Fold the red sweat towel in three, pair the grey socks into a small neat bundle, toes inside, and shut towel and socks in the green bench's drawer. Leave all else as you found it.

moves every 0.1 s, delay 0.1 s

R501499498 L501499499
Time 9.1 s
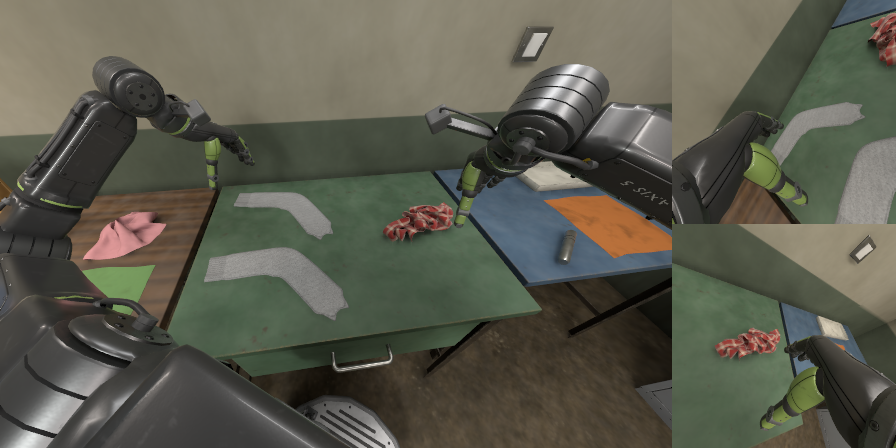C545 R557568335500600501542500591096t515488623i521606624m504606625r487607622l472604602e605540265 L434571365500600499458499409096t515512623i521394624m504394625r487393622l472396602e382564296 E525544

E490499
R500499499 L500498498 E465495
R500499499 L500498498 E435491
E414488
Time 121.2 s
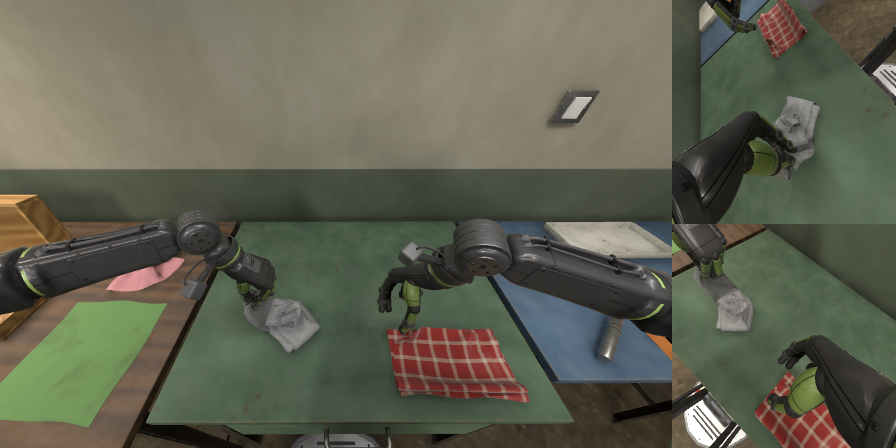C541 R526609306480587455467537587048t515515624i524578626m507578625r490540566l478539559e616568279 L451622319470595496405470486000t515461625i526451625m506449625r490457556l478458551e377559277 E500541

L545517491503500517500
L539522492503500516500
L534524493503499514500e553506534
L528522494502499511500
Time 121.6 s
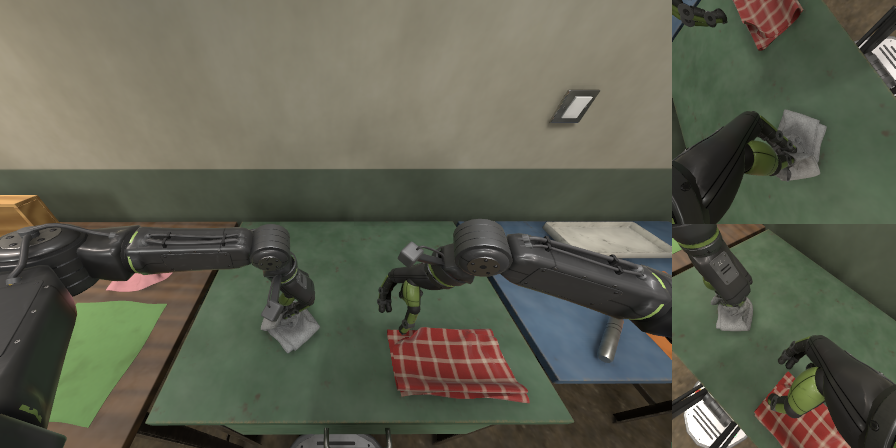C541 R526609306480587455467537587048t515515624i524578626m507578625r490540566l478539559e616568278 L468629316447585500416448485000t515461625i526451625m506449625r490457556l478458551e397560297 E500541

L523518495502500509500
L516513496501500506500
L509508498
L504503499
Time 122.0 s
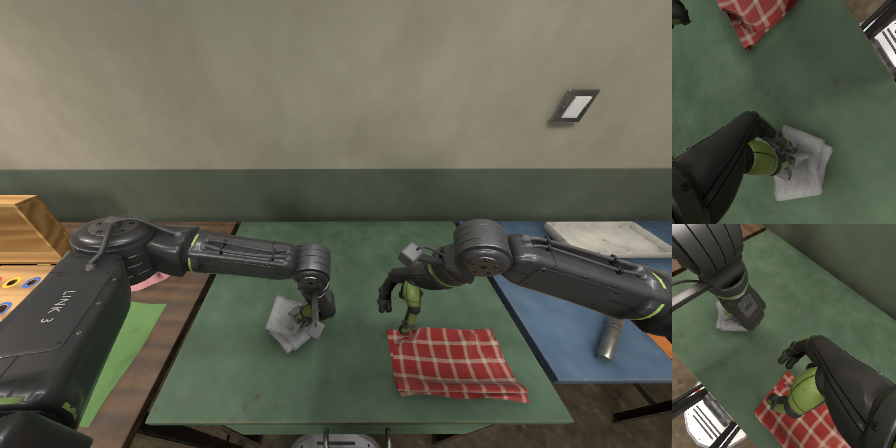C541 R526609305479587455467537587048t515515624i524578626m507578625r490540566l478539559e615568278 L477636314438578501423439483000t515461625i526451625m506449625r490457556l478458551e414563306 E500541

hold
hold
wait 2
L499499499
L498499499
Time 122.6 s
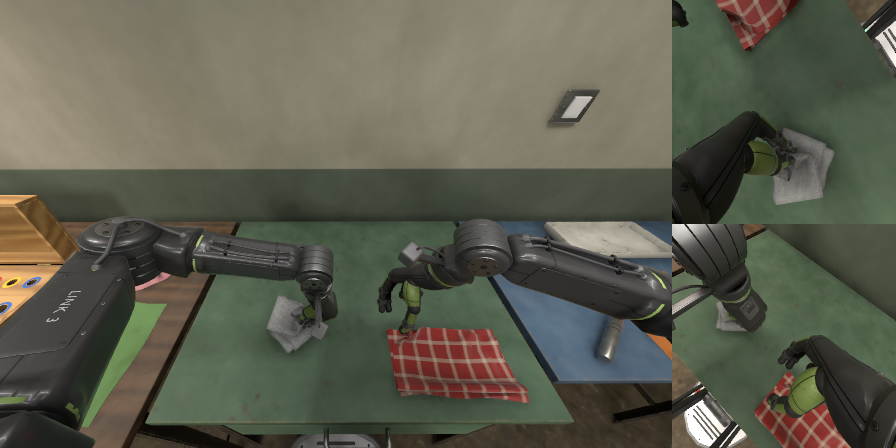C541 R526609305479587455467537587048t515515624i524578626m507578625r490540566l478539559e616568278 L478637314438578501423439483000t515461625i526451625m506449625r490457556l478458551e415564306 E500541

L497499499
L498499499
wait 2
Lt501485494i496506497m500503498r500500501l500501501
Lt500499498i498495501m500493500r500501502l501502503
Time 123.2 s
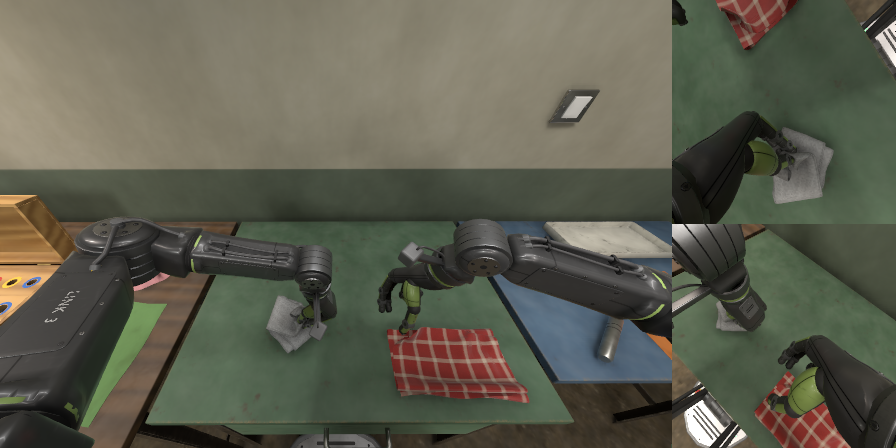C541 R526609306479587455467537587048t515515624i524578626m507578625r490540566l478539559e616568278 L477637314438578501423439483000t515461625i526451625m506449625r490457556l478458551e415564306 E500541

Lt500515499i499482501m500481501r500502505l501502506
Lt500521500i499480501m500480501r500502508l501502507
Lt500519500i499481499m500484500
Lm500493500r500501505
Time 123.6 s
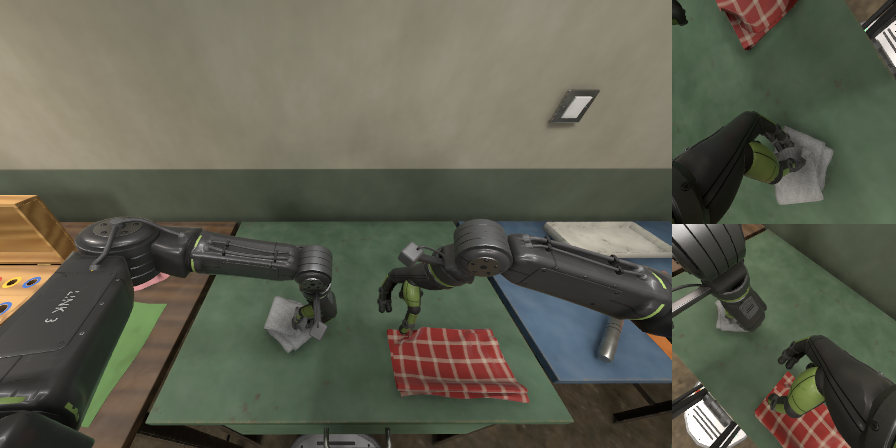C541 R526609306479587455467537587048t515515624i524578626m507578625r490540566l478539559e616568278 L477637314438578501423439483023t515472625i525436627m506433625r490459561l478460557e415564306 E500541

Lt500503500r500500502l500500501
Lr500500501
hold
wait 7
L501496498500500499500
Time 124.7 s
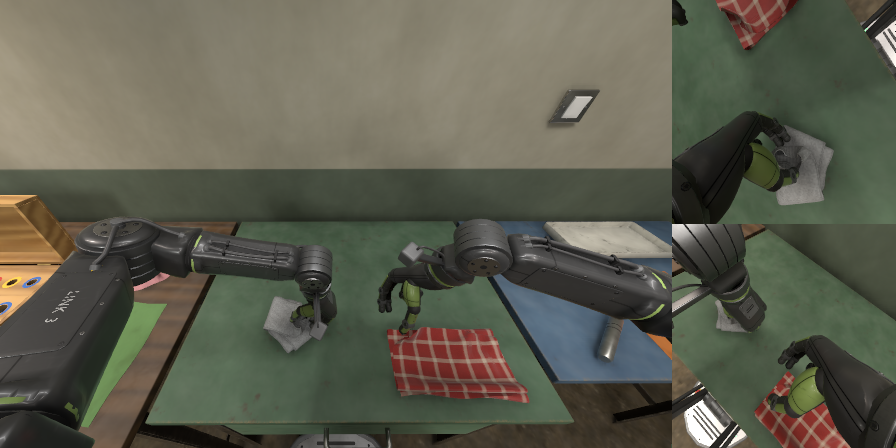C541 R526609306479587455467537587048t515515624i524578626m507578625r490540566l478539559e616568278 L477637314438578501423439483041t515481625i524425625m506426625r490460566l478461559e415564306 E500541

L504491497499500497500
L507483496497500492500
L509474495495500487500
L508469495494499486500
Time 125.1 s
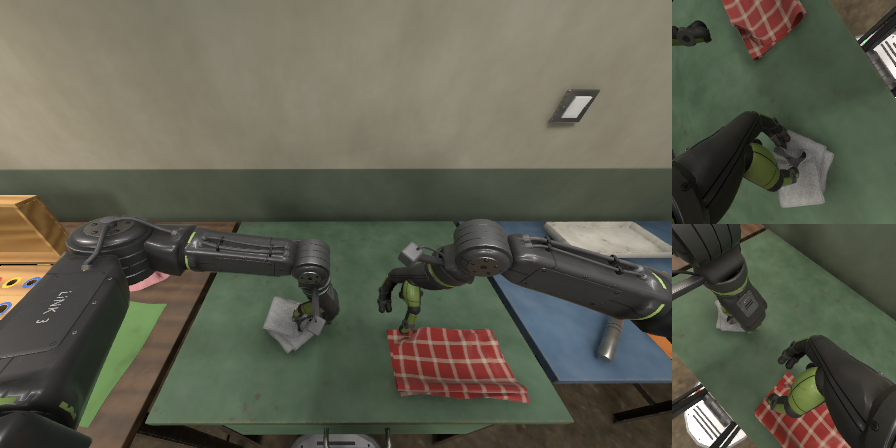C541 R526609305479587455467537587048t515515624i524578626m507578625r490540566l478539559e615568278 L480632313445583498418445485041t515481625i524425625m506426625r490460566l478461559e413563306 E500541

L504471496495496486500
L499478497497491489500
L495487498498486493500
L494493499499483496500
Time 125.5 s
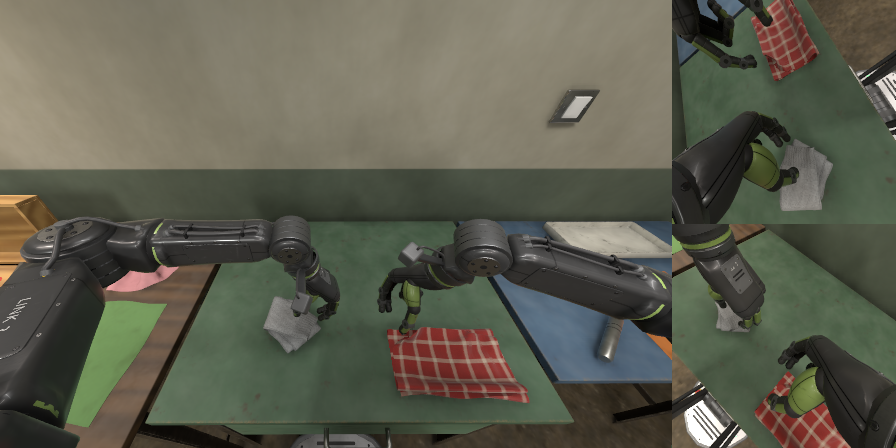C541 R526609306479587455467537587048t515515624i524578626m507578625r490540566l478539559e616568278 L482621312461591489411460480041t515481625i524425625m506426625r490460566l478461559e405561302 E500541

L493496499500481497500e487496493
L493497499500480497500e488496493
L492497498500480498500e489499493
L492497498500481498500
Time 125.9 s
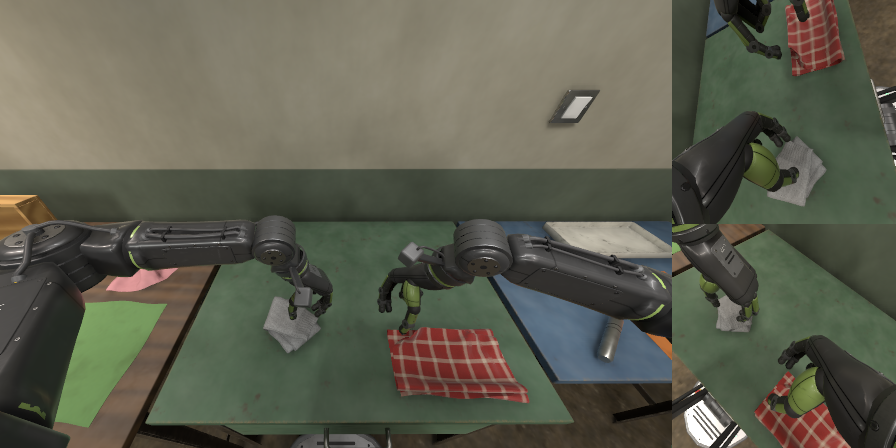C541 R526609306479587455467537587048t515515624i524578626m507578625r490540566l478539559e616568278 L480620311470593479418463455041t515481625i524425625m506426625r490460566l478461559e399560299 E500541

L493496498500481497500
L492496499500481497500
L492497498500481498500
L493497498500481498500
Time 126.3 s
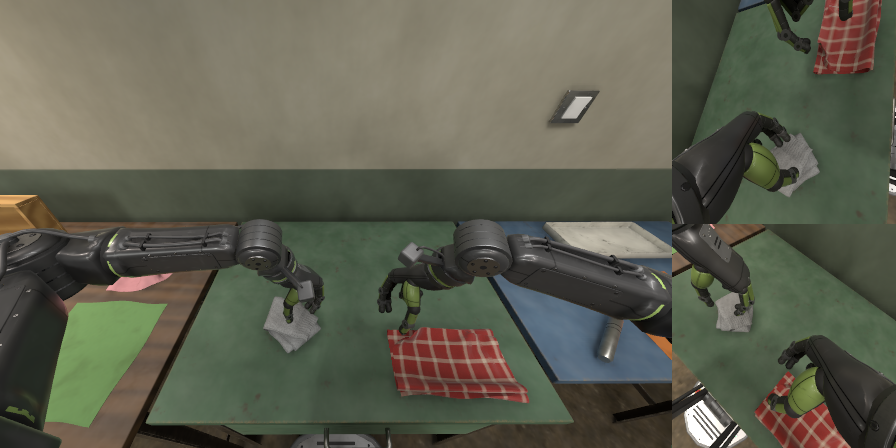C541 R526610306479587455467537587048t515515624i524578626m507578625r490540566l478539559e616568278 L477619311480594471433466434041t515481625i524425625m506426625r490460566l478461559e394561295 E500541

L493497498500481498500
L492496498500481497500
L492496498500480497500
L493497498500481498500
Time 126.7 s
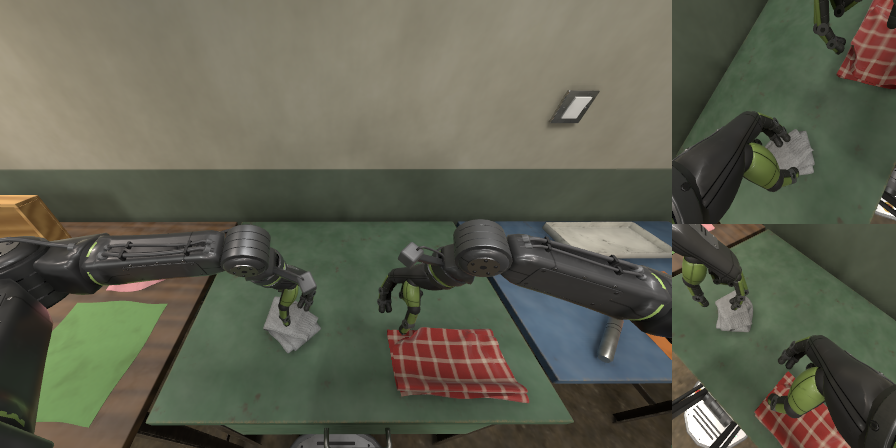C541 R526610306479587455467537587048t515515624i524578626m507578625r490540566l478539559e616568278 L474618310493594467453468418041t515481625i524425625m506426625r490460566l478461559e390561292 E500541

L493497498500482498500
L494497498500485498500
L496498498500489499500
L498498498500494499500
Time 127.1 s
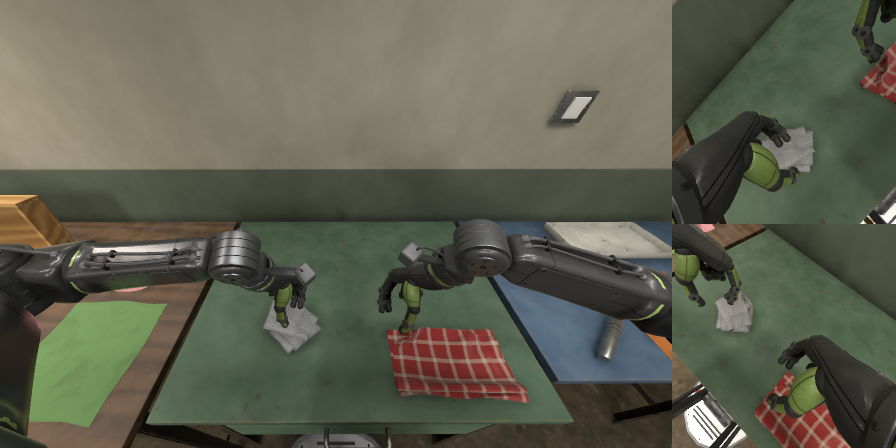C541 R526610306480587455467537587048t515515624i524578626m507578625r490540566l478539559e616568278 L472617310504594467474469409041t515481625i524425625m506426625r490460566l478461559e387562289 E500541

hold
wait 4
L500500499
hold
hold
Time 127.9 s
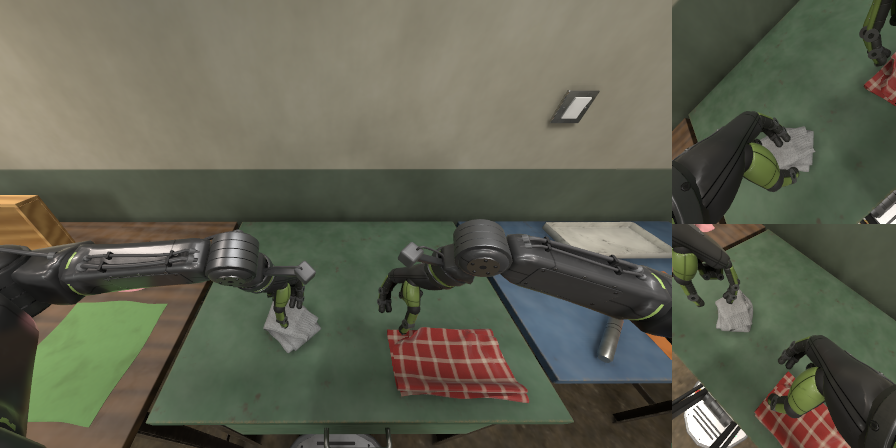C541 R526610306480587455467537587048t515515624i524578626m507578625r490540566l478539559e616568278 L472617309505594467477469408041t515481625i524425625m506426625r490460566l478461559e387562289 E500541

L500499499
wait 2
B496496500
B488490500
B478483500
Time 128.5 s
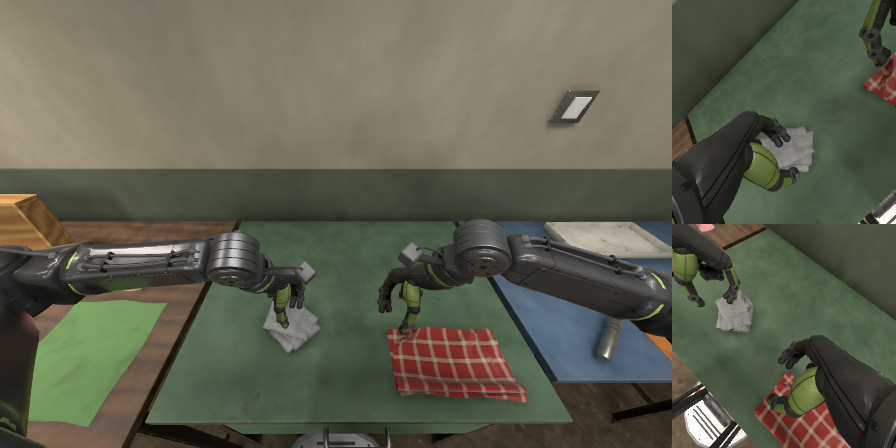C541 R526610305480587455468537587048t515515624i524578626m507578625r490540566l478539559e616568278 L472617309506594467477469408041t515481625i524425625m506426625r490460566l478461559e387562288 E500541

B470476500
B463470500
B457465500
B452462500
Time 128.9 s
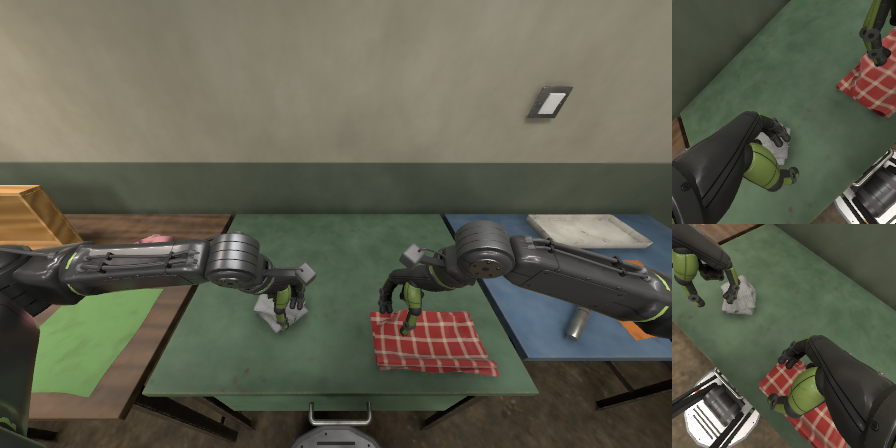C541 R526609305480587456467537587048t515515624i524578626m507578625r490540566l478539559e615568280 L472617309506594467477469408041t515481625i524425625m506426625r490460566l478461559e386562291 E500541

B449460501
B447458501
B448458500
B450459500
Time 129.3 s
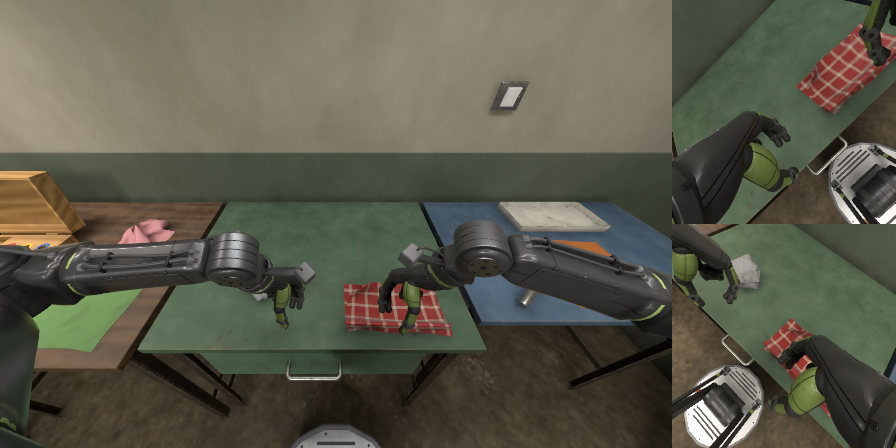C541 R526609305480587456467537587048t515515624i524578626m507578625r490540566l478539559e614568281 L472617309505594467477469408041t515481625i524425625m506426625r490460566l478461559e385562292 E500541

B453462500
B457466500
L499500500500500500500 B463471500
B471477500
